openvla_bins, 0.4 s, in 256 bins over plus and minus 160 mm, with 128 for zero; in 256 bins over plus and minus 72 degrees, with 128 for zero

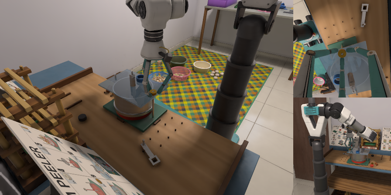R 25 -23 698, 1 80 60, -100 3 -2, 29, tips 0 -21 199, 19 11 199, -18 11 199. Base. Camera 567, -2 -80 -60

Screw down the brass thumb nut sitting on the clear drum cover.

128 128 128 126 58 75 49 128 127 128 129 129 128 126 129 128 128 128 128
